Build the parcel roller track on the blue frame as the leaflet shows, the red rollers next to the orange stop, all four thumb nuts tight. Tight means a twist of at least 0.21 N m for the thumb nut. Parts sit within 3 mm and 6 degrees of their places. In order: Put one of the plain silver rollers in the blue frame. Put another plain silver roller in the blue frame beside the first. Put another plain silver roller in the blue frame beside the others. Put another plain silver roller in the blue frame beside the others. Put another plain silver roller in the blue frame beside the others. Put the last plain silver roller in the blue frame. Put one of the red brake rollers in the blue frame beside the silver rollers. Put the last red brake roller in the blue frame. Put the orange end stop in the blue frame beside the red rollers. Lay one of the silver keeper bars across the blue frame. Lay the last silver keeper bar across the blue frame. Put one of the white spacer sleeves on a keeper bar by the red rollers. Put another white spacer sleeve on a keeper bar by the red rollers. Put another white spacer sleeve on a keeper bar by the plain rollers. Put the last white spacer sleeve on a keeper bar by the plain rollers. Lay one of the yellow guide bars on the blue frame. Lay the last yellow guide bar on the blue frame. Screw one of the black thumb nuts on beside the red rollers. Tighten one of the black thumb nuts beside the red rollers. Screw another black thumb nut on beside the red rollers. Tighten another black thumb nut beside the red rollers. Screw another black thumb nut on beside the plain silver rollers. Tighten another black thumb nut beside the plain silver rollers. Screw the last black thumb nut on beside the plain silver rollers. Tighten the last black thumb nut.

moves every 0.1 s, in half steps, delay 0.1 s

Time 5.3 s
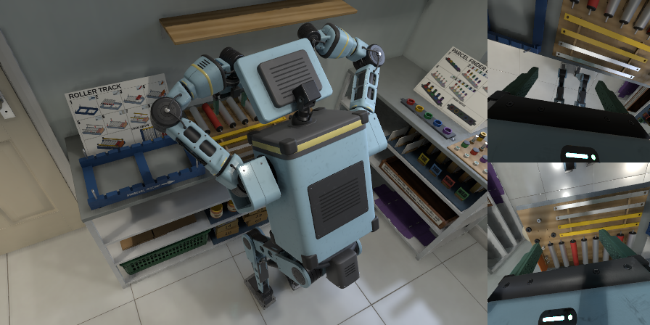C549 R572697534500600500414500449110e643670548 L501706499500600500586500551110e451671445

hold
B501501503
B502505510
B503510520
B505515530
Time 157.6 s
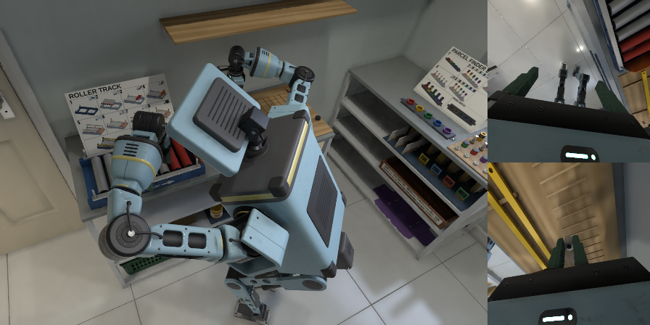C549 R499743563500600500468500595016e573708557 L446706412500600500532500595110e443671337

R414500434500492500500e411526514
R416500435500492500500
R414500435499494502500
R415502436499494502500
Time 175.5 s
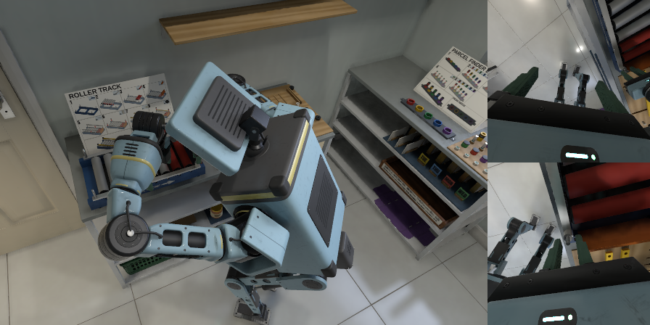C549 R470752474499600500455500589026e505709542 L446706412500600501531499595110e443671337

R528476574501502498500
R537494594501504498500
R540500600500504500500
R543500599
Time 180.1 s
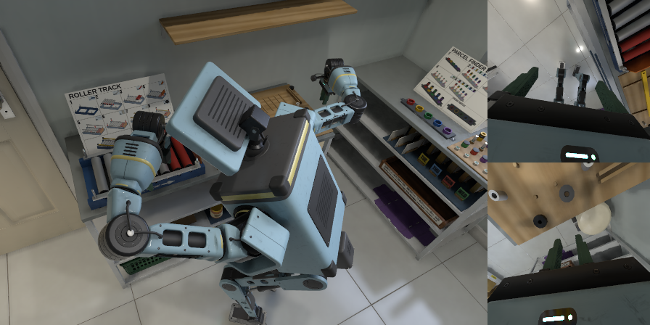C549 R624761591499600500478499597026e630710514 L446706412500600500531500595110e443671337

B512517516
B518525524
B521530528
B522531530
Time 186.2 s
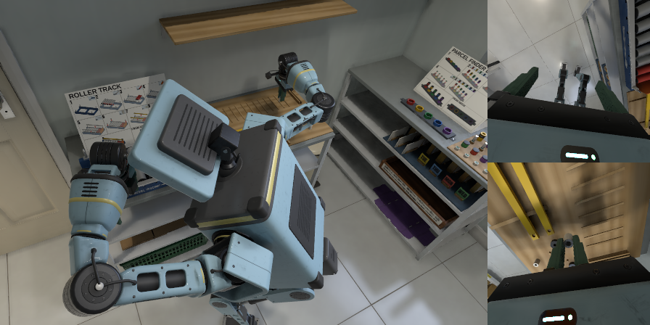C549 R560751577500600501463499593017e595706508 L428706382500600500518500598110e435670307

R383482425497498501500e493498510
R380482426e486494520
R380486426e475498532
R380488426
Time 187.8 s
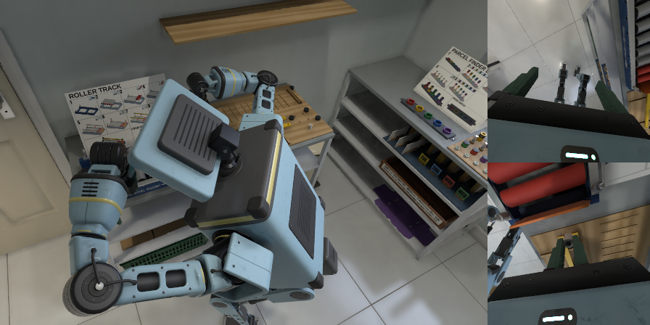C549 R463743508500600499459501591017e525708543 L428706382500600500518500598110e435671307

R396498407
R399500406499498502500
R397500405499498502500e362502450
R399502406e376488444
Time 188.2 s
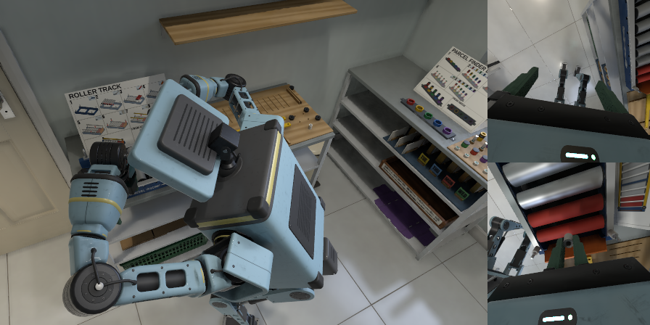C549 R438743486500600499458501591017e493710536 L428706382500600500518500598110e435670307

R399500406501498503500e387474436
R397500405e394474426
R397498405499498502500
R397500405
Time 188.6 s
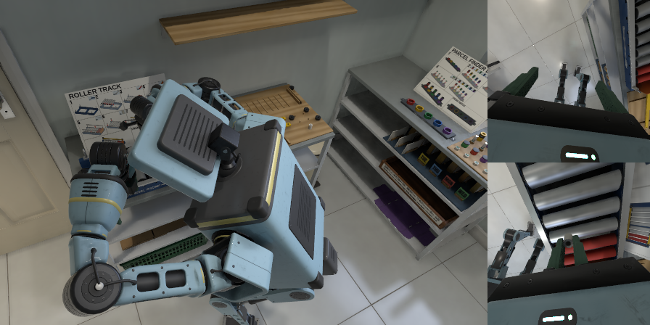C549 R416743465500600500457500590017e469706519 L428706382500600500518500598110e435670307

R399500406499498502500
R398500408
R398500408501498503500
R406500414
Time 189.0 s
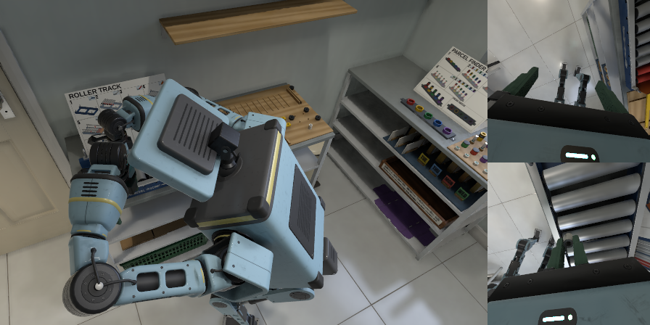C549 R398743447500600499456501590017e452704495 L427706382500600500518500598110e435670307

R414500420
R428500438
R443500452499498502500
R459500469
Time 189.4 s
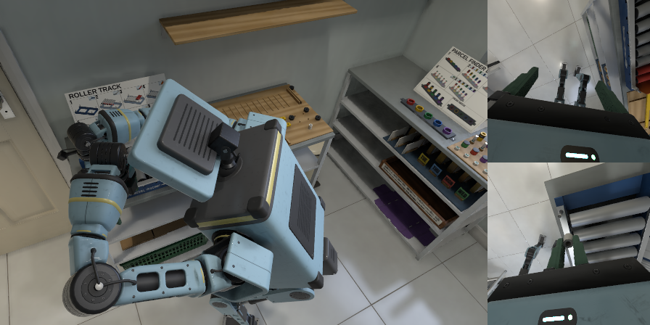C549 R381743431500600500456500590017e445701469 L427706382500600500518500598110e435670307

R472498480
R484498492
R491500496
hold
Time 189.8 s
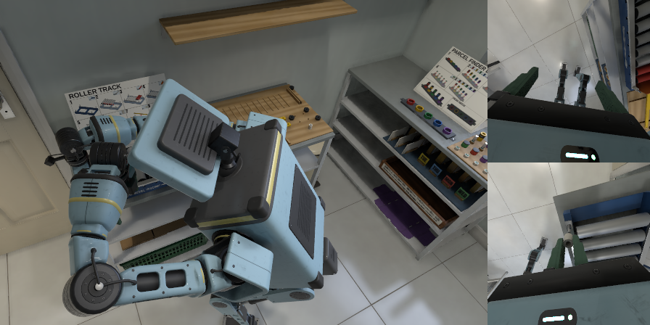C549 R376743427500600500455500589017e444700461 L428706382500600500518500598110e435670307

hold
hold
hold
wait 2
R503514504
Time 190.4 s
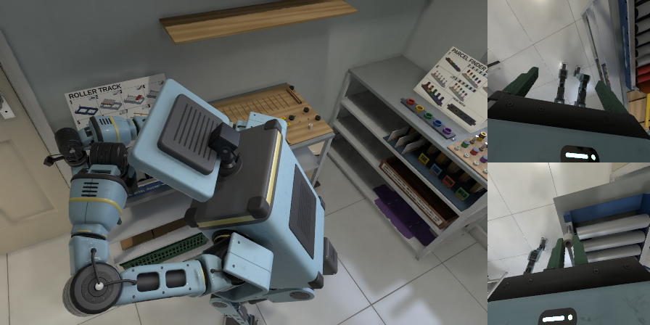C549 R376743427500600500455500589017e444700461 L428706382500600501518500598110e435670307

R505528504
R503532504
R501524503
R502518501
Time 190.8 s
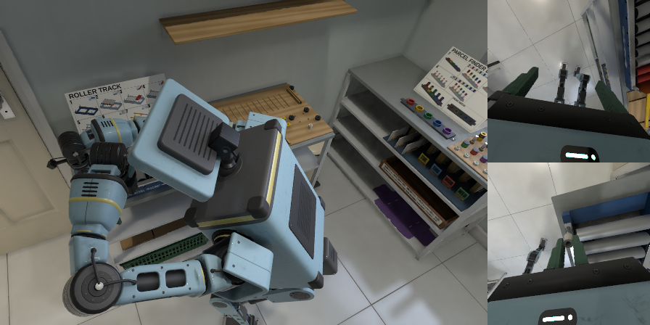C549 R376749427500600499455500589017e444703464 L427706382500600501518499598110e435670307

R500512500
hold
hold
hold
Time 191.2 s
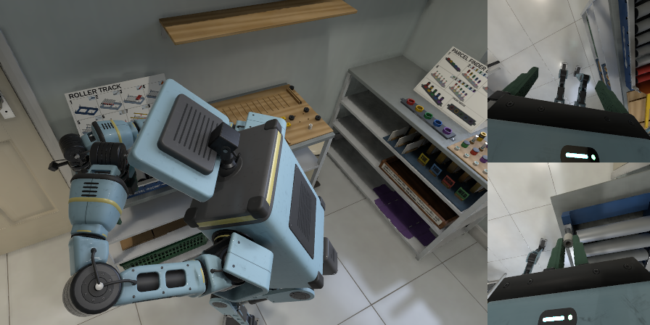C549 R376750427500600500455500589017e444704464 L427706382500600501518500598110e435670307

R500508500
R500518500
R500526500
R500530500
R500532500
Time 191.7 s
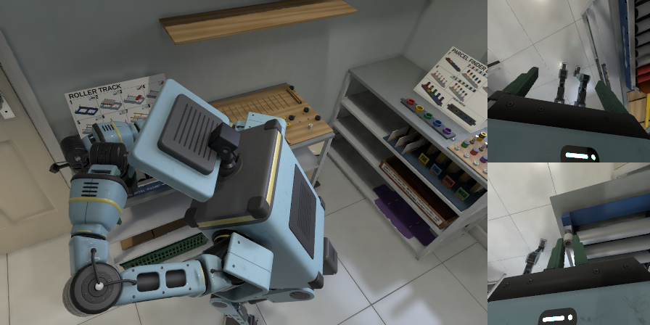C549 R376755427500600500455500589017e444707464 L427706382500600501518500598110e435670307

R500530500
R500524500
R500514500
R500506500
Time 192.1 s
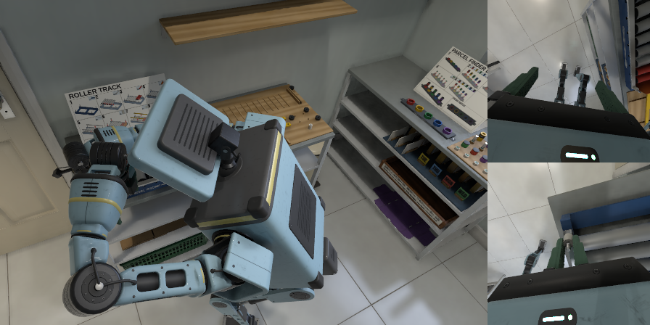C549 R376760427500600499455500589017e444709465 L427706382500600501518500598110e435670307

hold
hold
R500500500500500500510
hold
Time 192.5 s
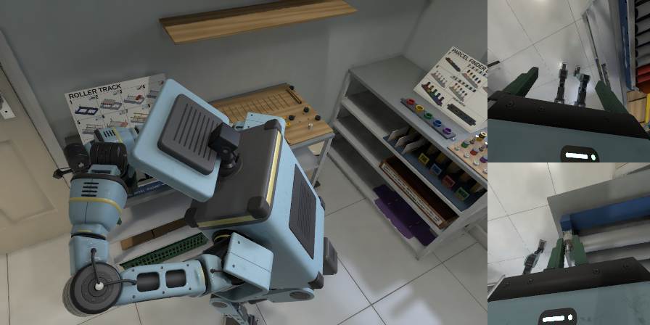C549 R376760427500600499455500589027e444710465 L427706382500600501518500598110e435670307

hold
hold
R500498500
R502482501
R504462502
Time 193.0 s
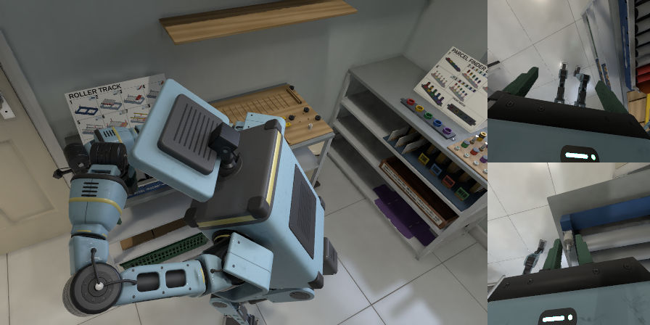C549 R377759427500600499455500589027e444709465 L427706382500600501518500598110e435670307

R513446509500496500500
R529446519500494500500
R549464533500492500500
R567486541500492500500
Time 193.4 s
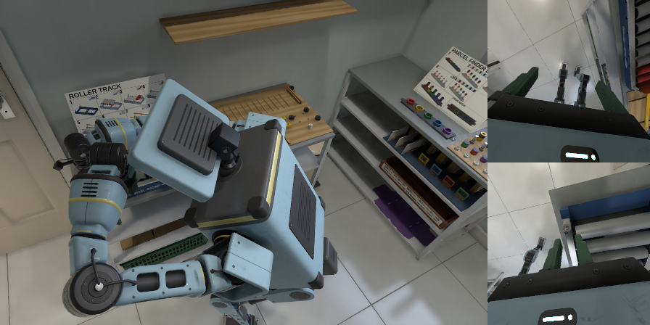C549 R382749431499600500452500588027e446705475 L427706382500600501518499598110e435670307

R574506545499490497500
R572518544499490497500
R559526538499492497500
R542532527499494497500
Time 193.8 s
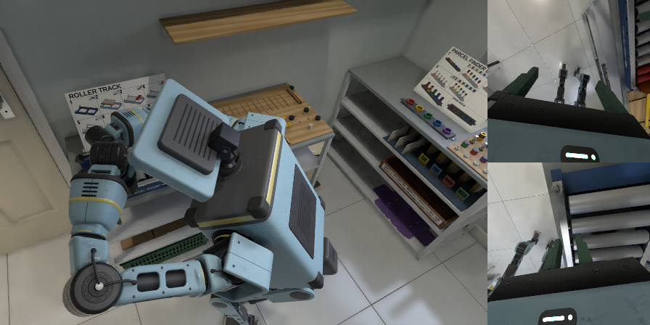C549 R398752441499600499446500584027e452708494 L428706382500600501518499598110e435671307

R526530515
R513526506500498500500
R504516502
R502510501
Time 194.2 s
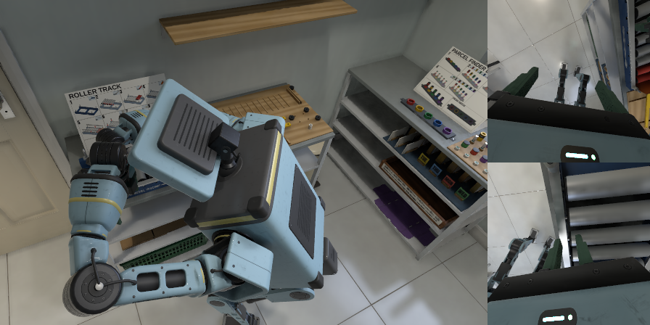C549 R400757442499600499444500583027e454711498 L427706382500600501518499598110e435671307

hold
hold
hold
B501501499
B509506494
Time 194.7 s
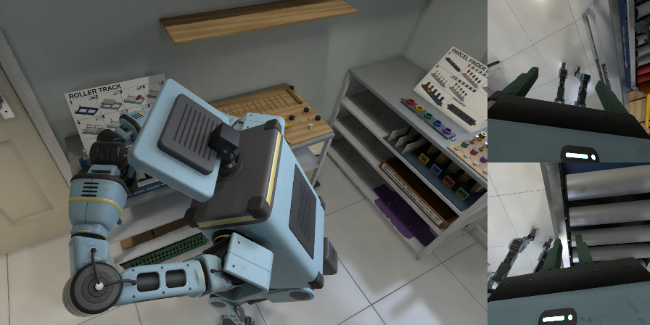C549 R400757443500600499445500583027e454712499 L427706382500600500518500598110e435670307

B521513487
B534521479
B542527474
B546529471
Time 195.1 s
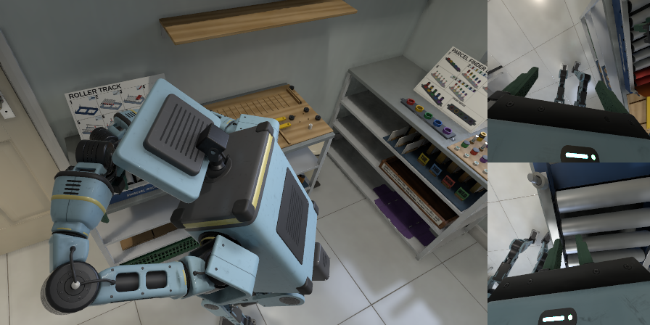C549 R389757445499600499449500586027e446712498 L413706383500600500524500597110e416670308

B544528472
B538524476
B528517482
B514509491
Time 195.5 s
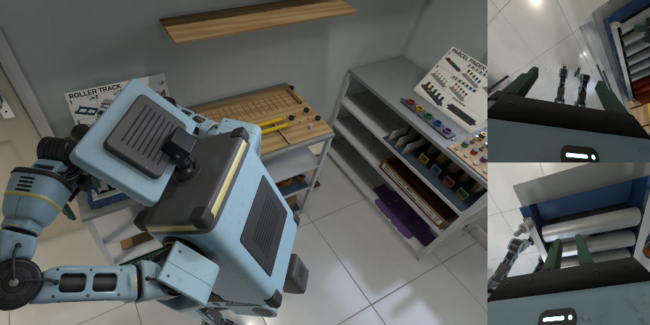C549 R374758448500600499456501590027e435712497 L393706384500600501531499595110e392670310

hold
hold
hold
hold
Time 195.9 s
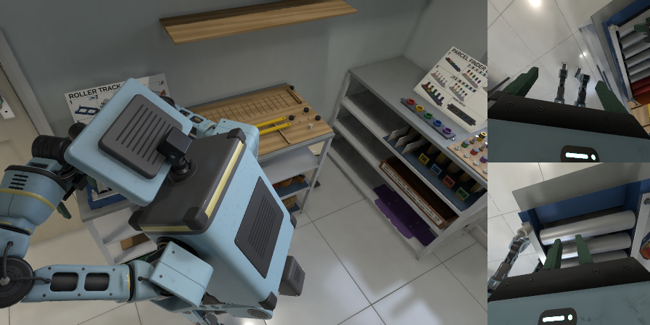C549 R375757448499600499456500590027e435712497 L394706385500600501531500595110e391670310

hold
hold
hold
R516490512500500500507
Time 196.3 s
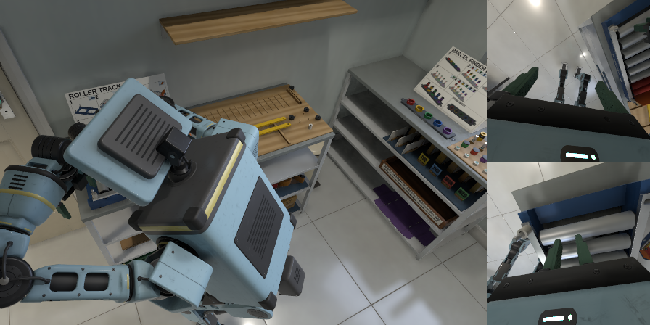C549 R375757448500600499456500590027e435712497 L393706384500600501531500595110e391670310

R537482529
R559478551
R577480565
R589484573
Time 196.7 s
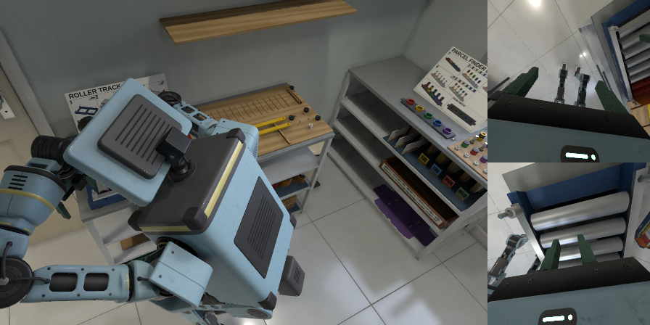C549 R386753458499600499456500590034e444711508 L393706385500600501531499595110e391671310

R595488573
R598490577
R598492577
R598492577
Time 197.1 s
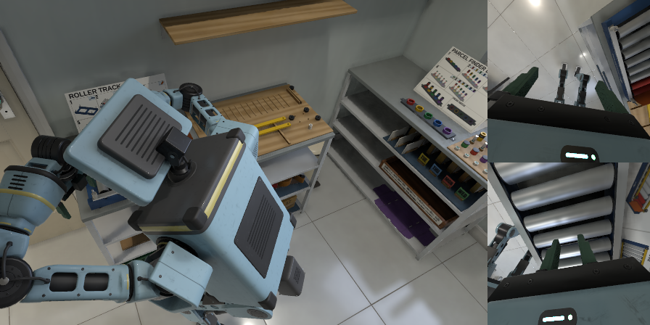C549 R409751476499600499456500590034e465711523 L393706385500600501531499595110e391671310

R596494576
R596494576e626490537
R599494575e630486526
R599496575e635488515
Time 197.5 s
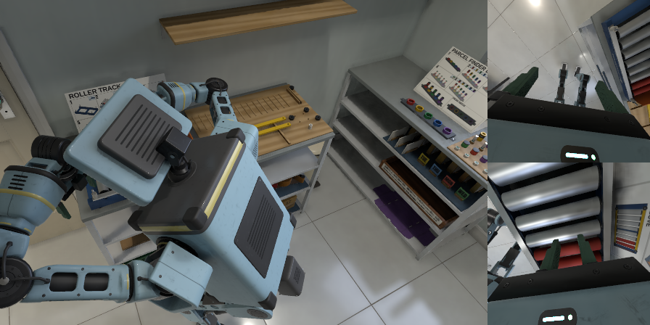C549 R430750493499600499456500590034e492709531 L393706385500600501531499595110e391671310

R598496572
R599498571
R600498569
R603498568
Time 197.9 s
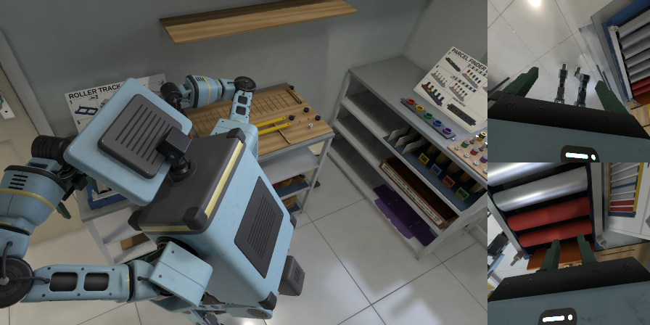C549 R448749506499600499456500590034e522706530 L393706385500600501531499595110e391670310

R603498566
R605498563e618492446
R607498559e610498438
R609500555e602500432
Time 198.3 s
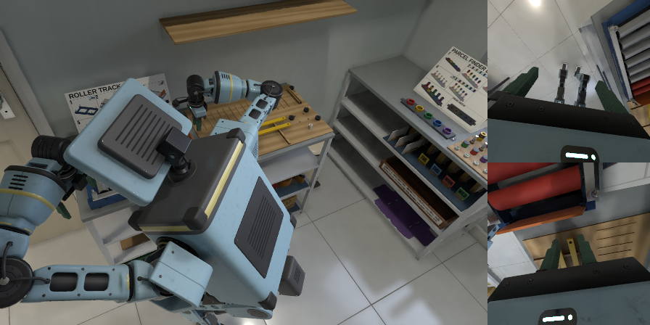C549 R471749520499600499456500590034e548704519 L393706384500600501531499595110e391671310

R610500552
R611500550
R611500550e573500424
R612502548e559506429
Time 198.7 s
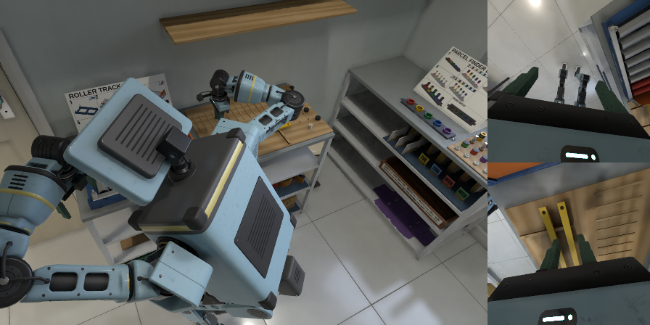C549 R495749531499600499456500590034e567704502 L393706384500600501531499595110e391670310

R614502545e548508434
R615502543e542504436
R615504543e535502442
R615504543e526502452
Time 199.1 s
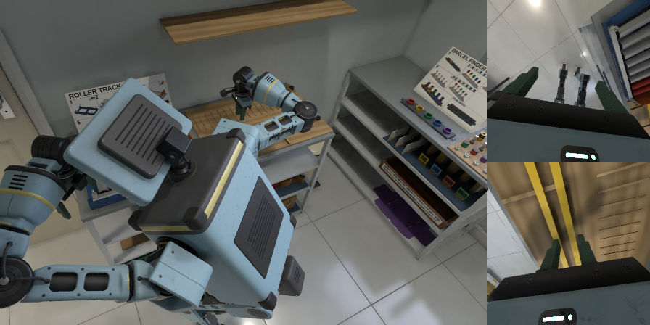C549 R523750542499600499456500590034e576705489 L393706384500600501531499595110e391671310

R616504541e518502462
R615506538e516506468
R616506537e511502477
R617508535e509500478
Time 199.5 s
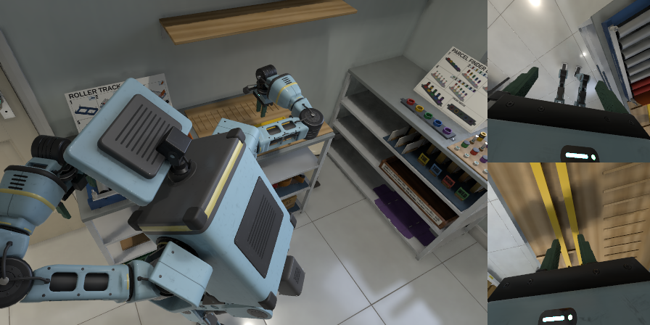C549 R544751549499600499456500590034e580706481 L393706385500600501531499595110e391670310

R618508531e505500485
R619508525e503502488
R619508520e502500496
R621512517e500502500
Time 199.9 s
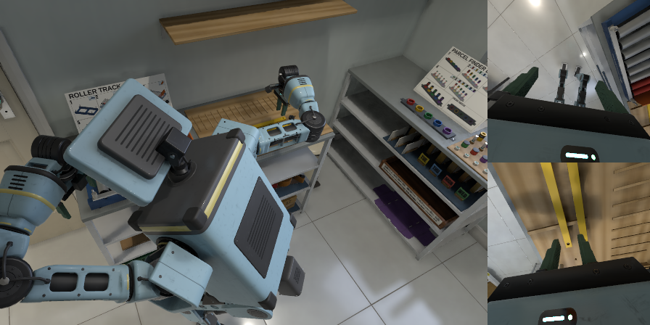C549 R570753555499600499456500590034e580706479 L393706384500600501531499595110e391671310

R621514512e497502505
R616518508e495502506
R607518504e493504514
R587518500
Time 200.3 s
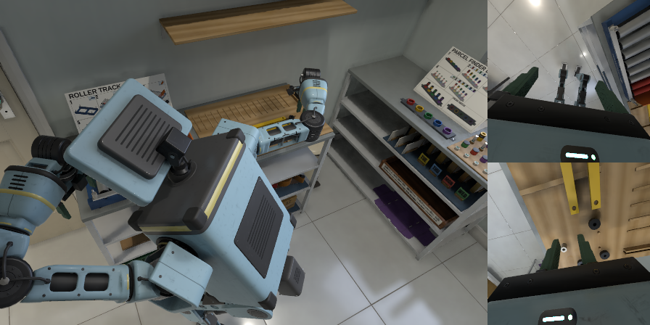C549 R597757556499600500456500590034e579707481 L393706385500600501531499595110e391670310

R564520500
R541518502
R523514502
R511510501
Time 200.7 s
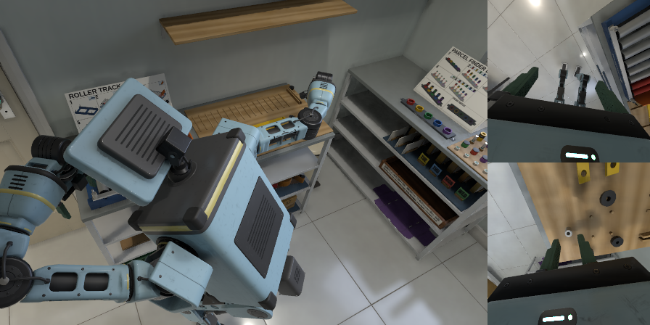C549 R606761557499600500456500590034e578708485 L393706385500600501531499595110e391670310

R504506500
R502504501
hold
R499500502
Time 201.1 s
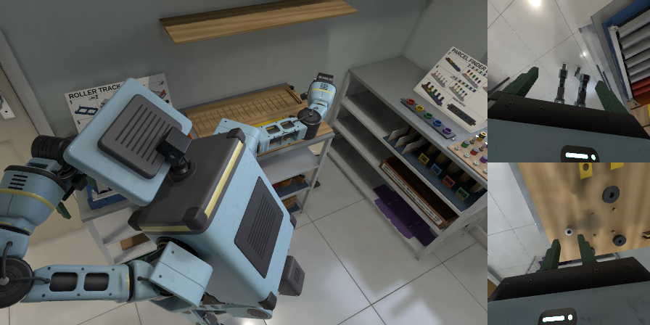C549 R606761557499600500456500590034e578708485 L393706385500600501531500595110e391670310

hold
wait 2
R500522500
R500546500
R500558500
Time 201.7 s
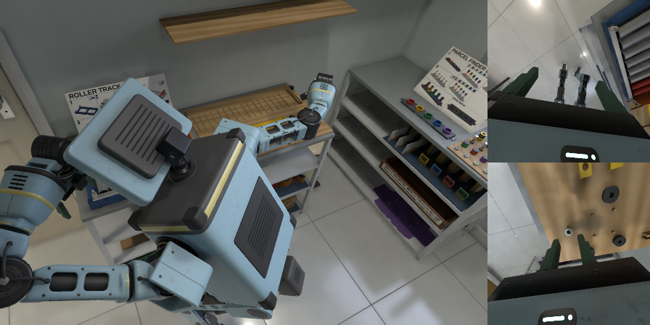C549 R606766557499600500456500590034e578711485 L393706384500600501531499595110e391670310

R499556502
R500540500
R500522500
hold
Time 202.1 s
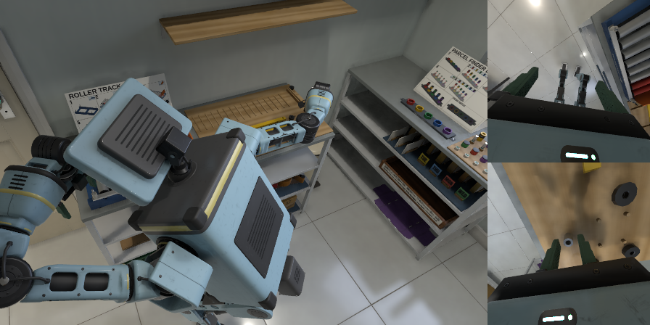C549 R606774557499600500456500590034e577715485 L393706385500600501531500595110e391670310

hold
hold
R500500500500498500475
hold
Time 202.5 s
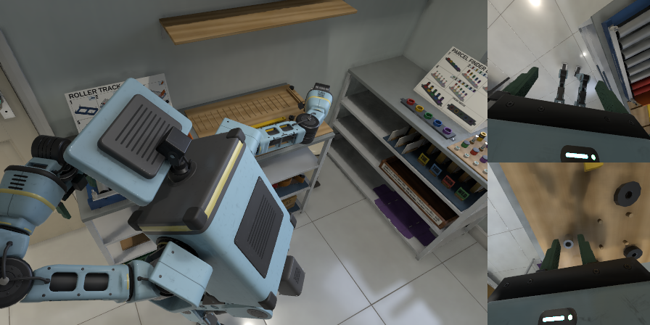C549 R606775557499600500455500589022e577715485 L393706385500600501531500595110e391670310

hold
hold
hold
hold
R500490500
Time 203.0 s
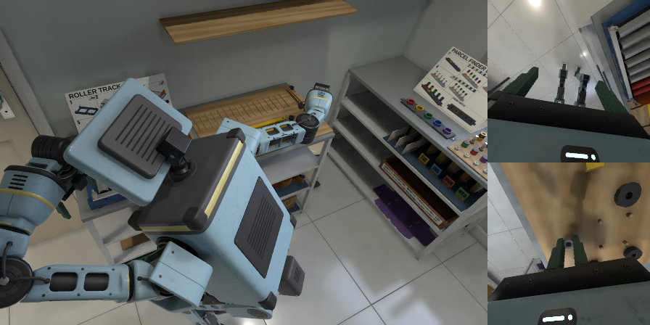C549 R606775557499600500455500589017e577715485 L393706385500600501531500595110e391670310

R500470500e501492494
R491450500
R473438500
R445436500
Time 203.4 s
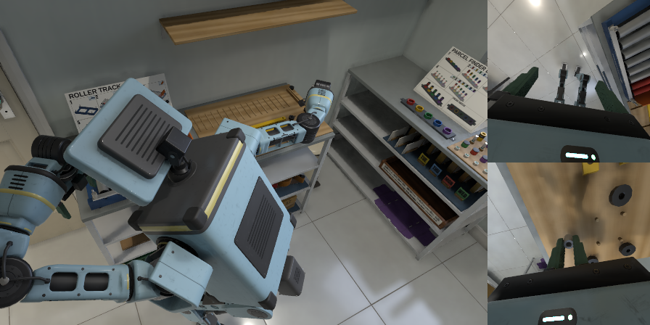C549 R603766557500600500455500589017e578711484 L393706385500600500531500595110e391670310

R411440501
R386450500500500500500e509484478
R373458496e506492483
R370466492e503492490
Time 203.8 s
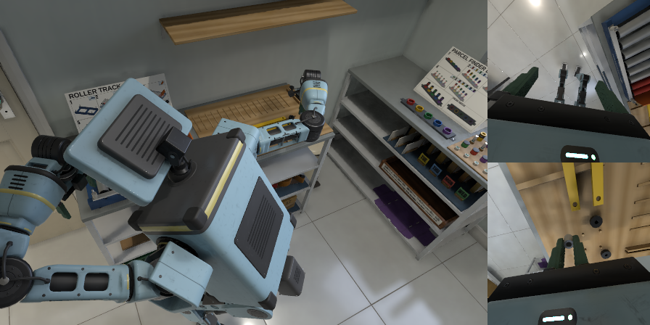C549 R581754557500600501455500589017e580706479 L393706385500600500531500595110e391670310

R369472485e499494502
R367476480e497494505
R368480473e496492509
R368484469e493498519
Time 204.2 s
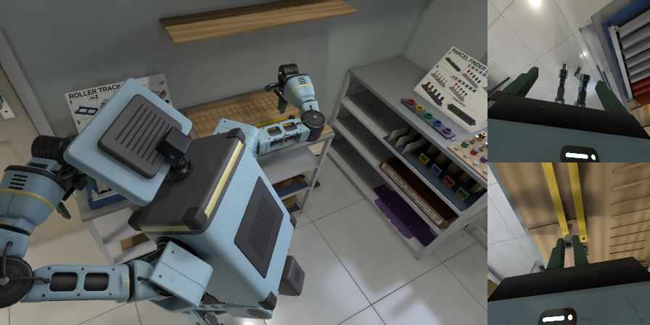C549 R553749552500600500455500589017e580704480 L393706385500600500531500595110e391671310

R368484464e490500524
R369486463e483492534
R371490459e480494541
R370490456e473494551
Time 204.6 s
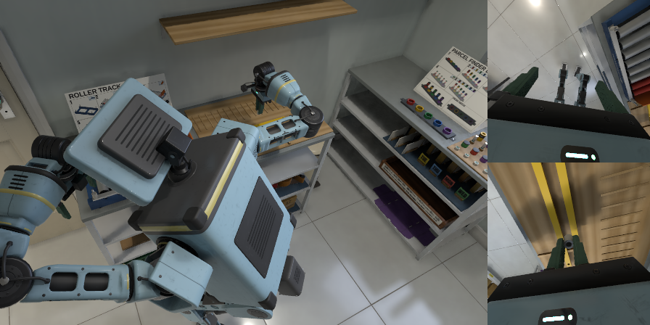C549 R526745544500600500455500589017e577703487 L393706384500600500531500595110e391671310

R373492456e467496558
R371494455e455498569
R371494455e445494576
R371496455e434496581
